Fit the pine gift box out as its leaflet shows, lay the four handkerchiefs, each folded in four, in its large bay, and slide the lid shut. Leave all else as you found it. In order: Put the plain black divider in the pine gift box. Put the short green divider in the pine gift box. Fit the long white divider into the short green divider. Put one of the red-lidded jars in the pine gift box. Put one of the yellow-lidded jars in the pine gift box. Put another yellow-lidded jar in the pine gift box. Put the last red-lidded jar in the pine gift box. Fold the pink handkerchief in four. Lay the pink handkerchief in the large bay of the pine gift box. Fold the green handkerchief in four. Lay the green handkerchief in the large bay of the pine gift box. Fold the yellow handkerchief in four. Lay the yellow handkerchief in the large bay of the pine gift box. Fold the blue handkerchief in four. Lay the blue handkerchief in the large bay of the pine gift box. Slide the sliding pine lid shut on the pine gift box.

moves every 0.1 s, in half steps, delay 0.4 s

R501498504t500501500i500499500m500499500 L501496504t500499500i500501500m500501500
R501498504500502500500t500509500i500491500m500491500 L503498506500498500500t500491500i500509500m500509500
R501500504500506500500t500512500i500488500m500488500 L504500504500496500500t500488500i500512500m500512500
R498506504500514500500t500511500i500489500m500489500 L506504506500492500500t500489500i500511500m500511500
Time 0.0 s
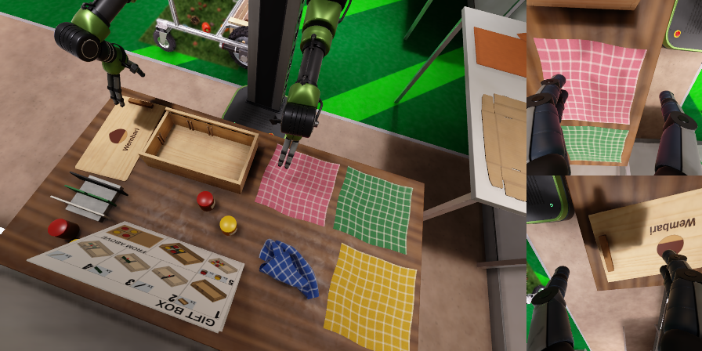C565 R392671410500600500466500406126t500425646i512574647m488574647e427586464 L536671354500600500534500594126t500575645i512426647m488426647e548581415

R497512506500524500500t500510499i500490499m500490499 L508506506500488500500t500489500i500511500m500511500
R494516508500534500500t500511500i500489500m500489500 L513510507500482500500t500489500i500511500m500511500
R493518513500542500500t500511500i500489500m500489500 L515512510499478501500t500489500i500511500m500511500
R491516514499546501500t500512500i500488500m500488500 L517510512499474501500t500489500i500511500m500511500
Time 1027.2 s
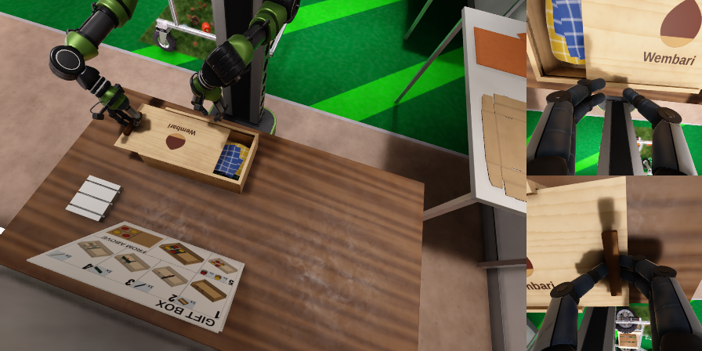C565 R398679377507600499404507529011t500485644i512513645m488513646e409605461 L469662377500600500404500529023t500521645i512480647m488480647e523611450

R514498498
R514498498
R516498499
R516498499
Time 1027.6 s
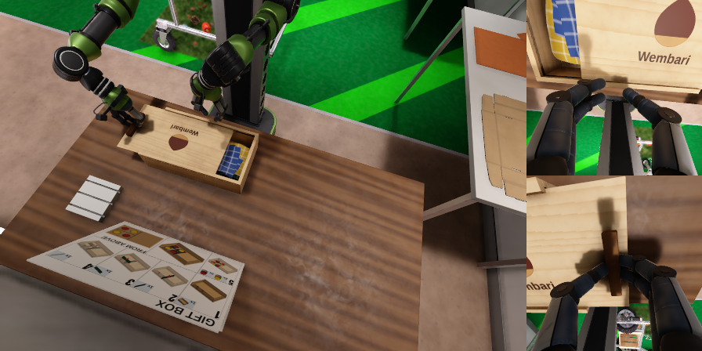C565 R400679376507600499404507529011t500485644i512513645m488513646e410605461 L469662377500600500404500529023t500521645i512480647m488480647e523611450

R516496499
R514496498
R516498496
R516498496
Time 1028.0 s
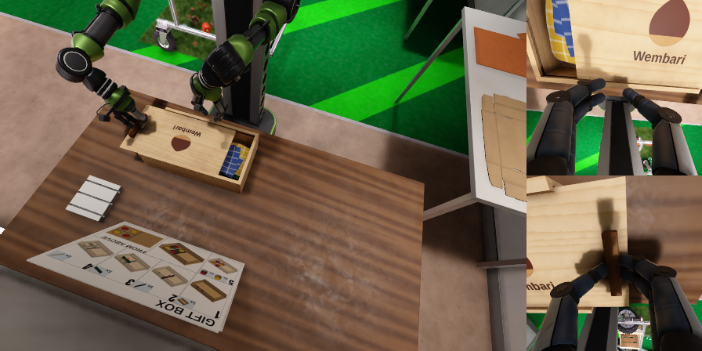C565 R403679375507600499404507529011t500485644i512513645m488513646e411605461 L469662377500600500404500529023t500521645i512480647m488480647e523611450

R516498499
R516498499
R516498499
R516498496
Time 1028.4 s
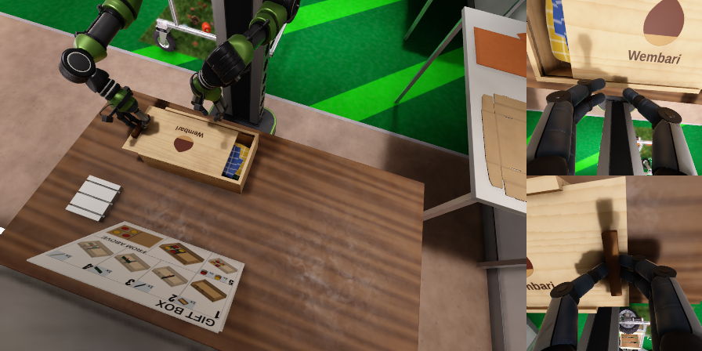C565 R405679375507600499404507529011t500485644i512513645m488513646e411606461 L469662377500600500404500529023t500521645i512480647m488480647e523611450

R514498498
R514498498
R516498499
R517498498
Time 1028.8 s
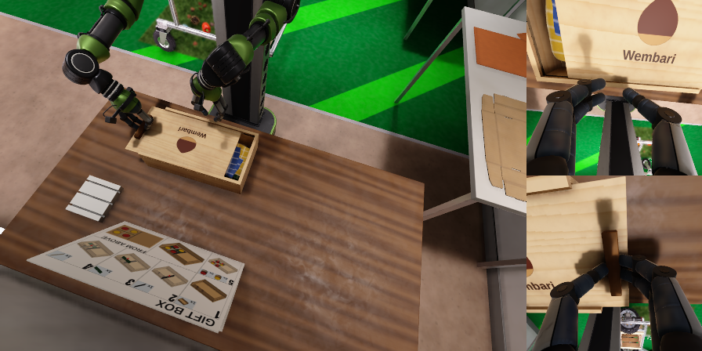C565 R407679374507600499404507528011t500485644i512513645m488513646e412606461 L469662377500600500404500529023t500521645i512480647m488480647e523611450

R517498498
R514498498
R514498498
R514498498
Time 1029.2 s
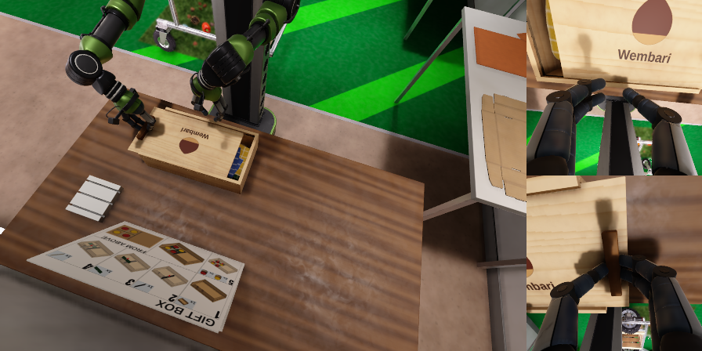C565 R410679373507600499404507529011t500485644i512513645m488513646e413606460 L469662377500600500404500529023t500521645i512480647m488480647e523611450

R514498498
R516498499
R516498499
R513498499
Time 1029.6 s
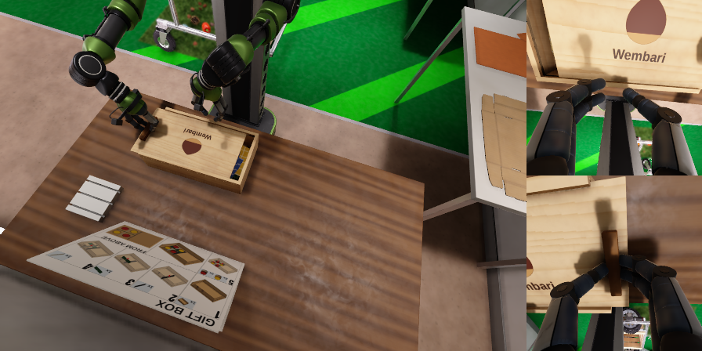C565 R412679373507600499404507529011t500485644i512513645m488513646e414606460 L469662377500600500404500529023t500521645i512480647m488480647e523611450

hold
hold
hold
hold
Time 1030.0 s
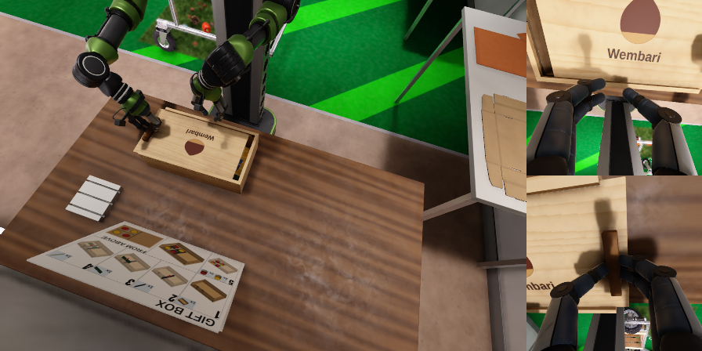C565 R415679372507600499404507529011t500485644i512513645m488513646e414606460 L469662377500600500404500529023t500521645i512480647m488480647e523611450

hold
R499498501
hold
R497500500
R499500501
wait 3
R501498501
R504498502
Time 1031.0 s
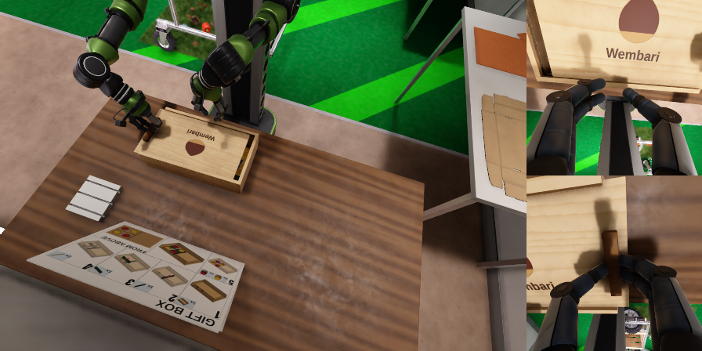C565 R415679372507600499404507529011t500484644i512513645m488513646e414605459 L469662377500600500404500529023t500521645i512480647m488480647e523611450

R506498500
R507498499
R507498499
R507498499
R507498499
R507498499
R507498499
